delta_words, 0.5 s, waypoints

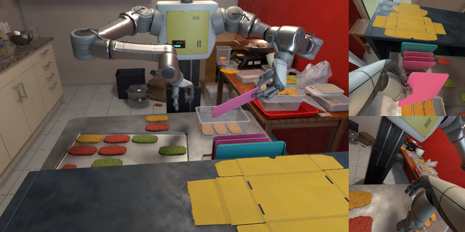R 32 491 1003, 1 100 1, 62 -1 78, 77, tips 11 4 134, 26 98 136, 7 98 136, -10 43 71. L 307 380 862, -65 72 24, -29 -53 80, 0, tips 18 -44 134, 27 -59 136, 5 -56 134, -11 -47 60. Base. Camera 614, 0 48 87, 100 1 0

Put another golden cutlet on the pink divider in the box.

R left 66 down 20 away 34 ccw 22 open 1t500500500i500500500m500499500r500500499 L left 2 down 27 away 56 tipaway 22 ccw 4 tipleft 3t502464480i495518492m501515491r500501500 B500500500
